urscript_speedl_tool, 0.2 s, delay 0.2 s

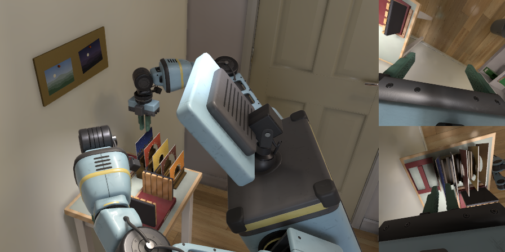R -158 755 1185, 0 100 -1, 93 0 -38, 16. L -205 680 673, 0 100 0, -8 0 -100, 110. Base. Camera 1770, 1 53 85, 100 -3 0

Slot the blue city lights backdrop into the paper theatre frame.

speedl(in_tool([-0.002, 0.002, 0.082, 0.04, -0.01, -0.05]), a=5) # right
rq_move(219) # right
speedl(in_tool([0.000, 0.000, 0.000, 0.00, 0.00, 0.00]), a=5) # left
rq_move(0) # left
set_base([0.000, 0.000, 0.00])
